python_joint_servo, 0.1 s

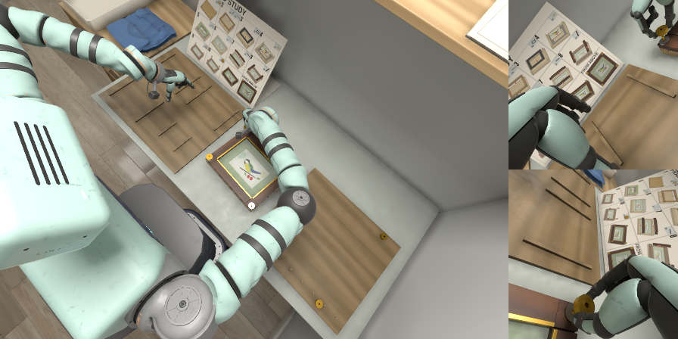R joints 84 26 -82 71 94 -47 17, 557 63 76, -1 -1 -100, 51 86 -1, 10, tips 13 24 104, 13 54 106, 6 37 52. L joints 80 94 -86 130 69 -54 77, 449 289 159, 0 0 -100, -98 18 0, 60, tips 13 10 103, 13 -89 104, 5 -36 62. Torso joints 251. Base. Camera 183 -228 871, 31 18 -93, 68 -73 8
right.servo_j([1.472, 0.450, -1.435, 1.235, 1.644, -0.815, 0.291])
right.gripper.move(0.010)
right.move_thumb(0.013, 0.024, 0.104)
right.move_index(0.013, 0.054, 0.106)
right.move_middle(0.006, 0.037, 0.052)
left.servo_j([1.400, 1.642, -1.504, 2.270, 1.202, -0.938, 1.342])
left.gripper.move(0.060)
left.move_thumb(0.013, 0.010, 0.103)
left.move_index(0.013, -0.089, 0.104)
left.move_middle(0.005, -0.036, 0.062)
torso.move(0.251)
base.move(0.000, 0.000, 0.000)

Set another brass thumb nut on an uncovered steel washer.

right.servo_j([1.464, 0.439, -1.438, 1.227, 1.614, -0.794, 0.303])
right.gripper.move(0.000)
right.move_thumb(0.014, 0.035, 0.101)
right.move_index(0.015, 0.043, 0.103)
left.servo_j([1.401, 1.641, -1.503, 2.272, 1.203, -0.940, 1.344])
left.gripper.move(0.061)
left.move_thumb(0.014, 0.010, 0.104)
left.move_index(0.013, -0.089, 0.103)
left.move_middle(0.005, -0.036, 0.063)
